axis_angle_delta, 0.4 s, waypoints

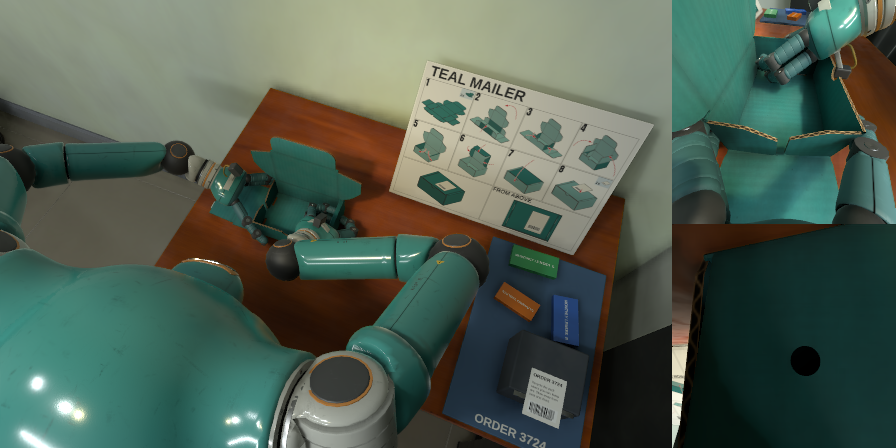R 471 -82 768, 80 -14 -58, 16 99 -2, 8, tips 0 -13 130, 12 14 129, -12 10 130. L 433 53 780, 1 -91 -42, -100 -1 2, 126, tips 0 79 144, 12 -77 145, -12 -76 146. Base. Camera 22 -250 1644, 43 17 -89, 34 -94 -1

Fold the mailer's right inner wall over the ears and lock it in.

right position: -0.1 0.1 -0.1; rotation: 0.12 -0.76 0.64 0.6; gripper: 0.0; thumb: 0.0 0.5 -0.3; index: 0.0 0.0 0.0; middle: 0.0 -0.3 -0.1
left position: 0.3 0.0 0.0; rotation: 0.17 -0.63 0.76 0.2; gripper: 12.1; thumb: 0.0 -0.7 0.3; index: 0.0 0.4 0.1; middle: 0.0 0.2 0.1
base: 0.0 0.0 0.0
